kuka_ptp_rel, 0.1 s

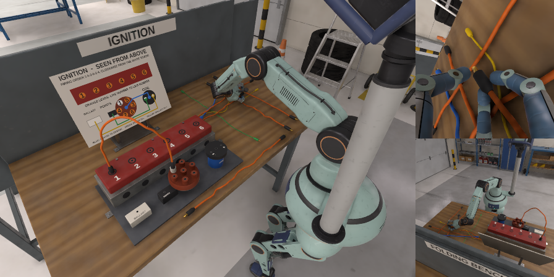R joints 15 59 74 -74 59 -47, 541 -379 862, -8 -85 -52, 4 52 -85, 25, tips 0 -30 146, 14 8 147, -14 7 147. Torso joints 275. Base. Camera 4 670 1621, 43 -58 -69, -80 -60 1

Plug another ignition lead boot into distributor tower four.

GRIP(19.7)
SET_thumb({thumb_x 0.0, thumb_y 1.5, thumb_z 0.5})
SET_index({index_x -1.2, index_y -0.4, index_z 0.1})
SET_middle({middle_x 1.0, middle_y -0.8, middle_z 0.2})
